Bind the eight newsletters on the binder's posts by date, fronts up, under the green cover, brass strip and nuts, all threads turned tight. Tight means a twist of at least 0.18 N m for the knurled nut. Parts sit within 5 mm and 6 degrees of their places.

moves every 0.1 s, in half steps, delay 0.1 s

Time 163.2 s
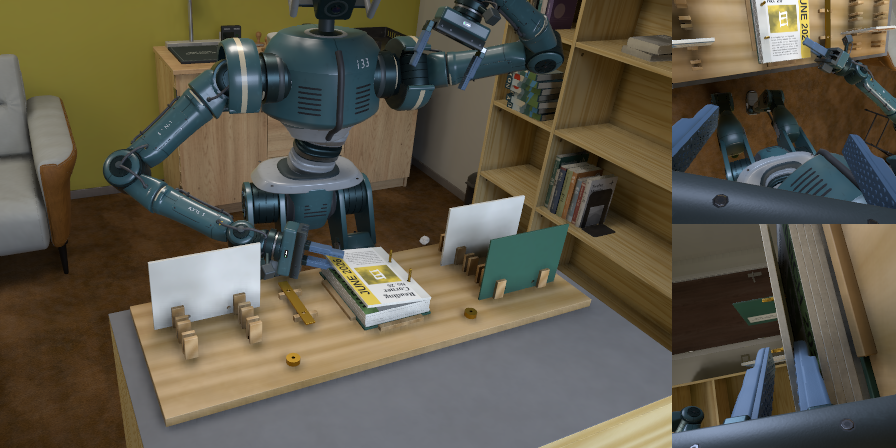C529 R514681532599511488488599494019e394654569 L558591576465591477408462491110e627585624

R472496504502500491500
R460500506
R458504504
R456500505
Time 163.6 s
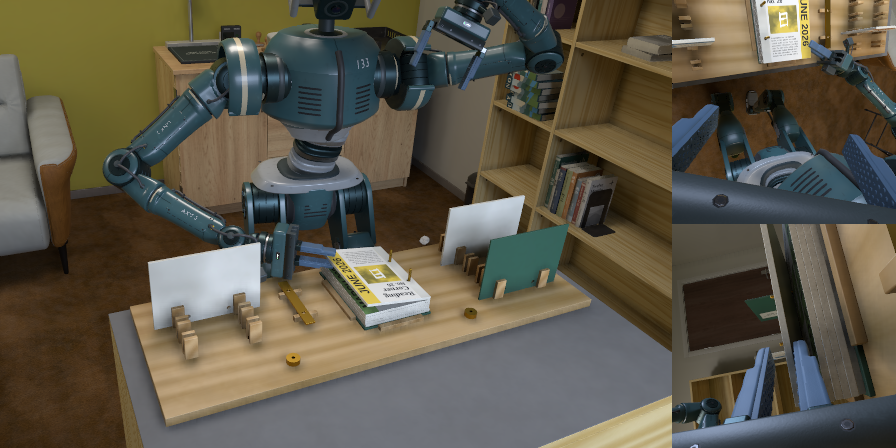C529 R507681533599506488494600496019e390652574 L558591576465591477408462491110e627585624

R455484507
R468458504498498500500
R496432501494494501500e481460487
R513418495487490505518
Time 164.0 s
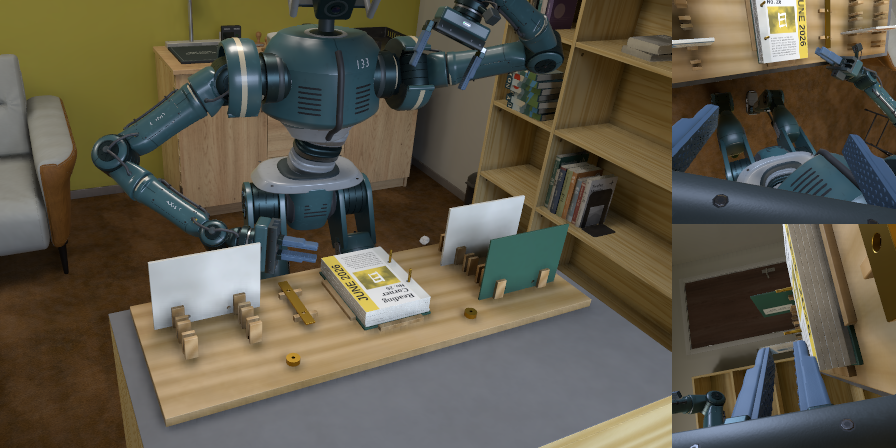C529 R499675534599506489493600495019e384644575 L558591576465591477408462491110e627585624

R517420493477484507500
R512432489473478507500
R506444489471476510500
R499452486471476510500
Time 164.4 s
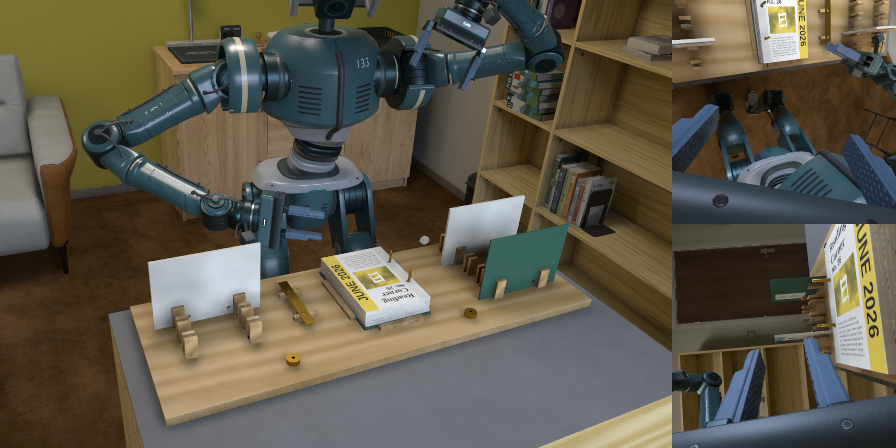C529 R502658532599510501490597477037e384633565 L558591576465591477408462491110e628585625

R493456485471478508500
R488460482471478510500
R484464479471478510500
R477470476471478510500
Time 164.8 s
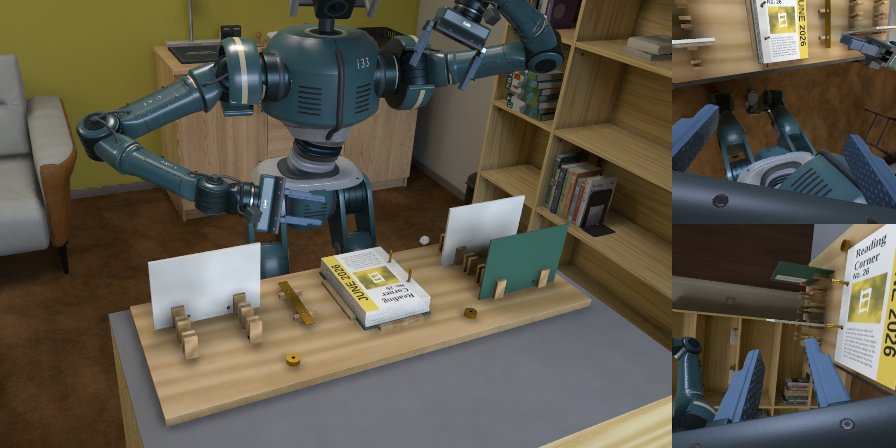C529 R501649528597519515489588455037e385628560 L558591576465591477408462491110e628585625

R471474475471478510500
R466478472471478510500
R464484471471478510500
R460492471471478510500
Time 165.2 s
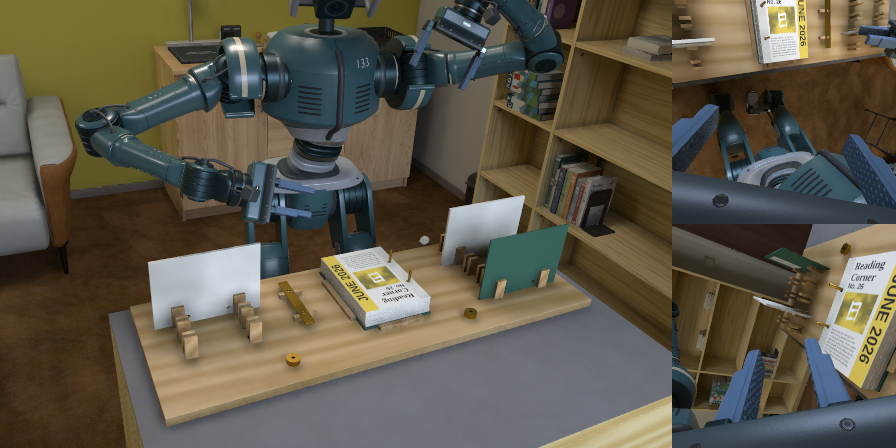C529 R494643522592531525492576435037e386625556 L558591576465591477408462491110e627585625

R458498472471478510500
R456500472471478510500
R456504472470478512500
R456508474470478512500
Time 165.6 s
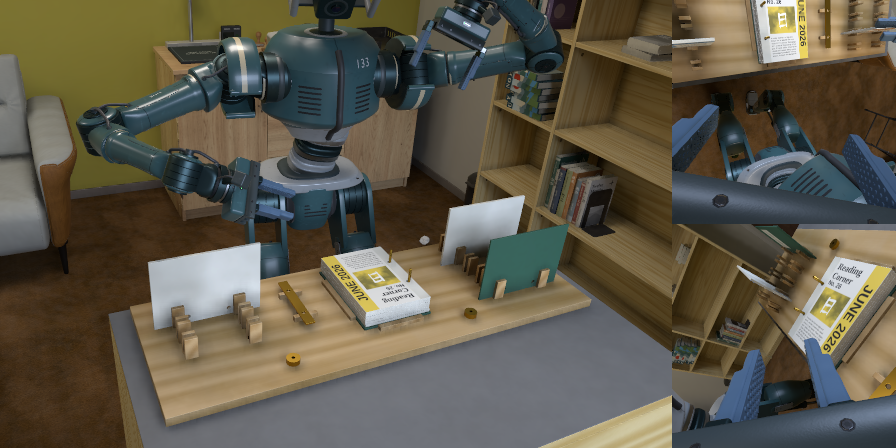C529 R484643516584544532499559419037e388623554 L558591576465591477408462491110e627585625

R454510475472478512500
R452512475471478510500
R452516475471478510500
R452518475472480512500
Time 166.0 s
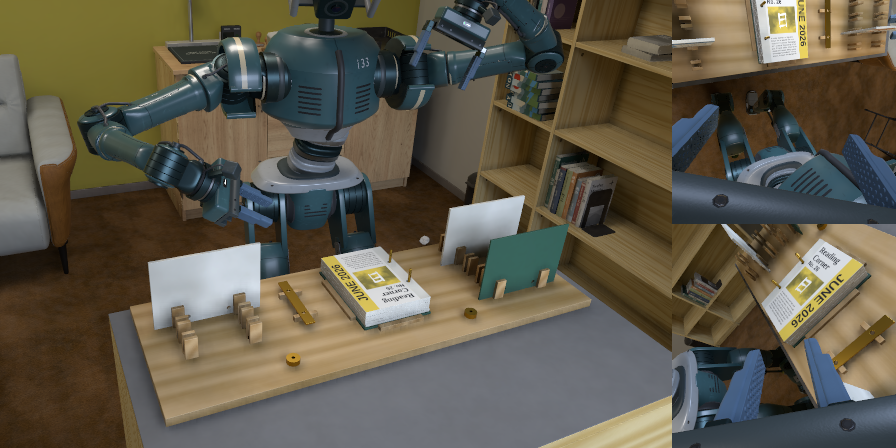C529 R473645510574559534510540409037e389622552 L558591576465591477408462491110e628585625

R450518475472480514500
R448520476472478514500
R450522475474478511500
R450522473474478511500
